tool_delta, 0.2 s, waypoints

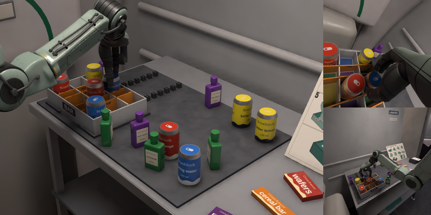R -155 592 1265, 0 100 0, -2 0 100, 60, tips 19 16 149, 31 96 150, 9 96 150, -14 48 78. Camera 1556, 0 49 87, 100 1 0

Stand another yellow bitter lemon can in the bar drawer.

R491497463500500501500t500500500i500500500m500500500r500500502
